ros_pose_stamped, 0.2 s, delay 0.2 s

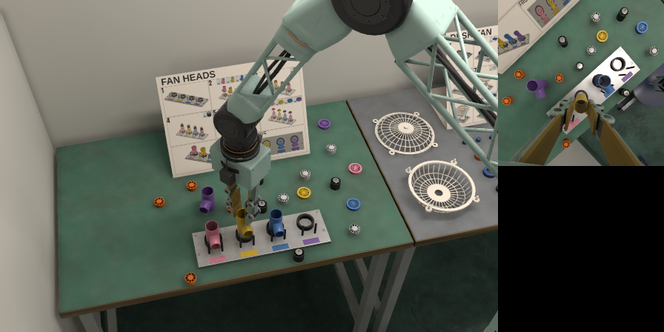R 585 -516 921, -1 0 -100, -64 77 1, 34. Base. Camera 758 382 2144, -14 -64 -75, -98 22 -1
pose: {position: {x: 0.5849, y: -0.5164, z: 0.9213}, orientation: {x: 0.341, y: -0.940, z: -0.002, w: 0.002}}
gripper: {position: 0.0335}
base: {forward: 0.0000, left: 0.0000, turn_left: 0.000}

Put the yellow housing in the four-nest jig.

pose: {position: {x: 0.5848, y: -0.5165, z: 0.9192}, orientation: {x: 0.341, y: -0.940, z: 0.000, w: 0.001}}
gripper: {position: 0.0280}
